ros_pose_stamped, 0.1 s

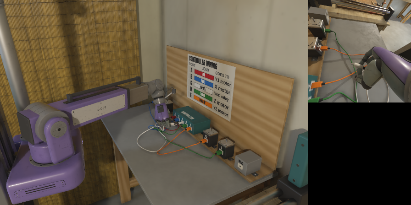R 605 217 113, 39 10 -92, -40 -88 -26, 0, tips 17 36 104, 19 58 104, 7 32 70, -8 28 64, -17 31 56. Base. Camera 195 -793 716, 28 88 -39, 95 -32 -4
pose: {position: {x: 0.6047, y: 0.2175, z: 0.1126}, orientation: {x: -0.952, y: 0.229, z: -0.180, w: 0.095}}
gripper: {position: 0.0000}
thumb: {thumb_x: 0.0169, thumb_y: 0.0363, thumb_z: 0.1041}
index: {index_x: 0.0190, index_y: 0.0575, index_z: 0.1041}
middle: {middle_x: 0.0068, middle_y: 0.0324, middle_z: 0.0695}
ring: {ring_x: -0.0079, ring_y: 0.0284, ring_z: 0.0641}
little: {little_x: -0.0171, little_y: 0.0311, little_z: 0.0563}
base: {forward: 0.0000, left: 0.0000, turn_left: 0.000}

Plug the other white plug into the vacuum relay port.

pose: {position: {x: 0.6092, y: 0.1803, z: 0.1098}, orientation: {x: -0.939, y: 0.278, z: -0.183, w: 0.081}}
gripper: {position: 0.0006}
thumb: {thumb_x: 0.0186, thumb_y: 0.0478, thumb_z: 0.0972}
index: {index_x: 0.0219, index_y: 0.0447, index_z: 0.0961}
middle: {middle_x: 0.0067, middle_y: 0.0326, middle_z: 0.0694}
ring: {ring_x: -0.0086, ring_y: 0.0285, ring_z: 0.0634}
little: {little_x: -0.0164, little_y: 0.0312, little_z: 0.0569}
